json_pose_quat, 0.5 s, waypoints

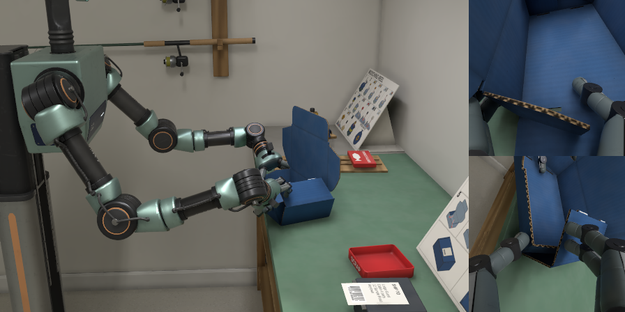R 618 -128 82, 36 79 -49, 69 14 72, 42, tips 0 -30 146, 12 29 147, -12 29 146. L 671 116 24, 32 -80 -50, -95 -25 -21, 71, tips 0 40 145, 12 -50 146, -12 -46 147. Base. Camera 457 -1492 664, 3 95 -31, 100 -4 -2
{"right": {"position": [0.618, -0.128, 0.082], "rotation": [0.046, -0.425, -0.752, -0.502], "gripper": 0.042, "thumb": [0.000, -0.030, 0.146], "index": [0.012, 0.029, 0.147], "middle": [-0.012, 0.029, 0.146]}, "left": {"position": [0.671, 0.116, 0.024], "rotation": [0.228, 0.654, -0.568, 0.445], "gripper": 0.071, "thumb": [0.000, 0.040, 0.145], "index": [0.012, -0.050, 0.146], "middle": [-0.012, -0.046, 0.147]}, "base": [0.000, 0.000, 0.000]}

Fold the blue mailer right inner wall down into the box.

{"right": {"position": [0.626, -0.123, 0.080], "rotation": [0.043, -0.375, -0.740, -0.556], "gripper": 0.028, "thumb": [0.000, -0.022, 0.145], "index": [0.012, 0.023, 0.146], "middle": [-0.012, 0.023, 0.146]}, "left": {"position": [0.670, 0.114, 0.018], "rotation": [0.225, 0.655, -0.570, 0.443], "gripper": 0.074, "thumb": [0.000, 0.045, 0.146], "index": [0.012, -0.045, 0.147]}}
